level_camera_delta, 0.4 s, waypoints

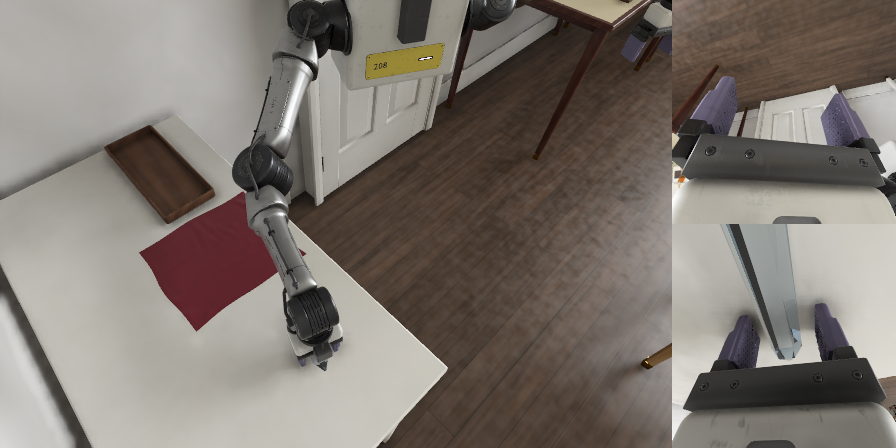R -42 845 313, 0 100 0, 91 0 42, 62. L 742 547 928, 0 100 0, -96 0 -27, 94. Base. Camera 860, 0 80 60, 100 0 0

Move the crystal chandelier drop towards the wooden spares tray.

R486500526 L500500500 B500500500
